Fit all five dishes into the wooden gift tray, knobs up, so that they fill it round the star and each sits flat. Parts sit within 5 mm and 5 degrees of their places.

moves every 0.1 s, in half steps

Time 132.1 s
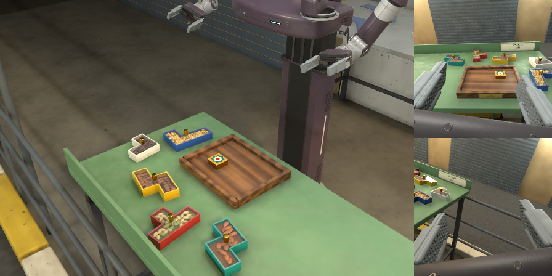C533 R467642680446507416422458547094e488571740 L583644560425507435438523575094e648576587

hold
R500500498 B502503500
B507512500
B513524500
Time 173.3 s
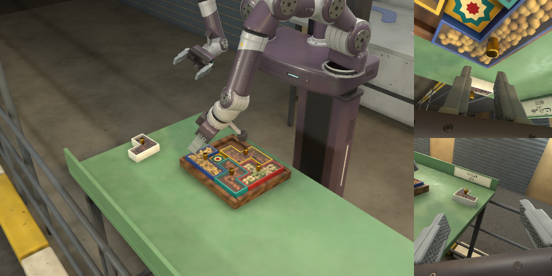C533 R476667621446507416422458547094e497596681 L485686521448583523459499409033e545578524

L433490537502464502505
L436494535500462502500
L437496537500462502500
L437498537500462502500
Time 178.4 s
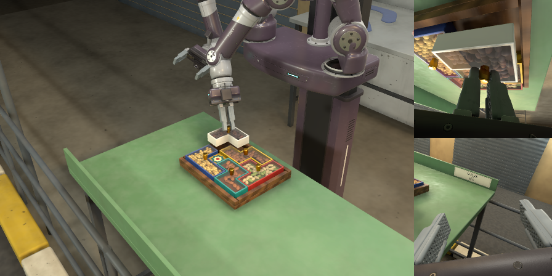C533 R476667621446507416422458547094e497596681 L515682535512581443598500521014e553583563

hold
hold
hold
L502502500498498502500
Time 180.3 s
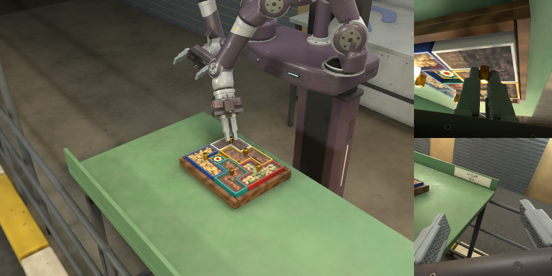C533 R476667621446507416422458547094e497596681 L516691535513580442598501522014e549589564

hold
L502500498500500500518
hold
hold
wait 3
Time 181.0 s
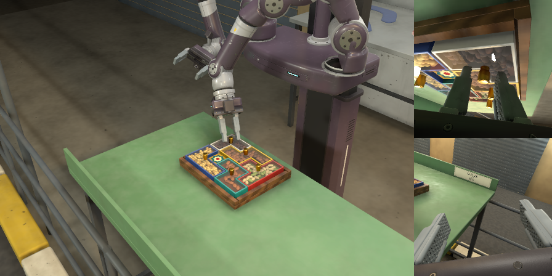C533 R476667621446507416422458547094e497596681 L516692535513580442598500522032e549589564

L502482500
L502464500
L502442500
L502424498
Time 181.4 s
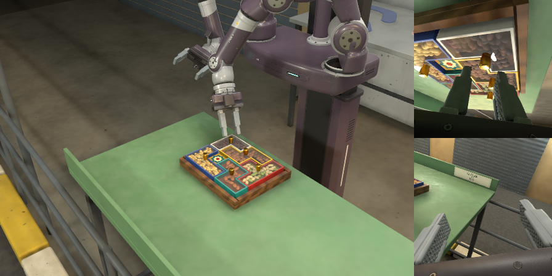C533 R476667621446507416422458547094e497596681 L516684535512581442598501522032e551584564

L502412498
L502410498
L502416498
L502424498
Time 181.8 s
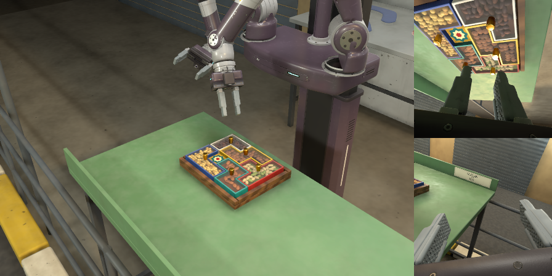C533 R476667621446507416422458547094e497596681 L516666535512581442598501522032e554567564

L502442498
L504460498
L504480498
hold
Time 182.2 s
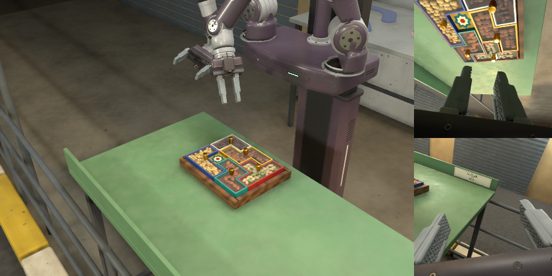C533 R476667621446507416422458547094e497596681 L516657535512581442598501522032e554558564

hold
hold
hold
hold
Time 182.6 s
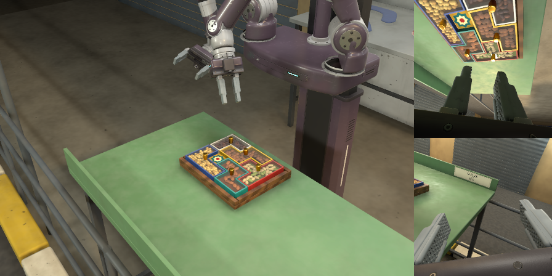C533 R476667621446507416422458547094e497596681 L516657535513580442598500522032e554558564

hold
hold
hold
hold
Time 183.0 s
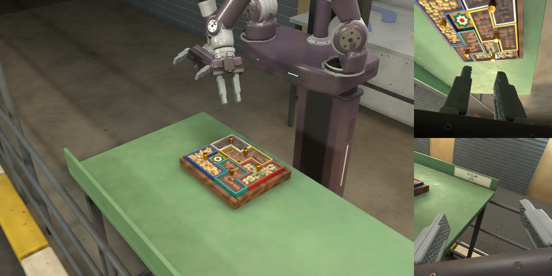C533 R476667621446507416422458547094e497596681 L516657535513580442598500522032e554558564

done
